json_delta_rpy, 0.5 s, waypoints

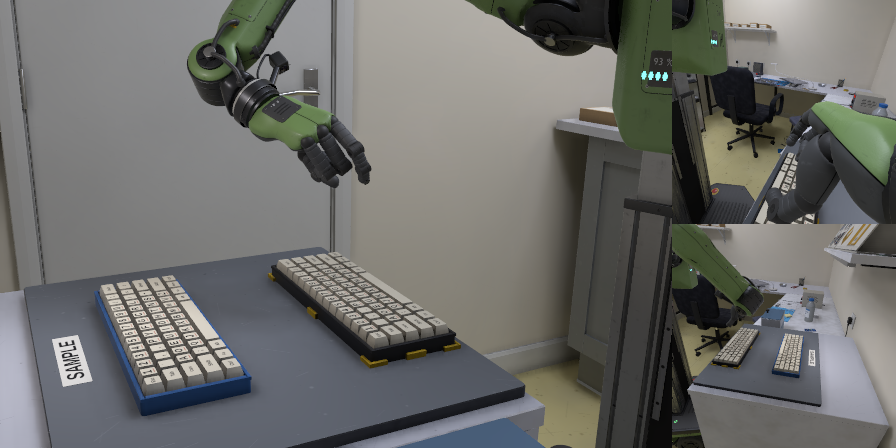R 343 -296 167, -46 32 -83, 21 94 25, 39, tips 15 10 116, 15 84 117, 6 43 74, -10 40 66. Base. Camera 952 343 364, -65 -71 -28, -74 67 1

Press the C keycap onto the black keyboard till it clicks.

{"arm": {"position": {"x": -1.8, "y": 0.2, "z": 1.0}, "rotation": {"roll": 0.4, "pitch": 0.4, "yaw": 0.0}, "thumb": {"thumb_x": -0.8, "thumb_y": 0.5, "thumb_z": -0.4}, "index": {"index_x": 0.0, "index_y": -0.1, "index_z": 0.0}, "middle": {"middle_x": 0.0, "middle_y": 0.0, "middle_z": -0.4}, "ring": {"ring_x": 0.0, "ring_y": -0.1, "ring_z": -0.6}}}
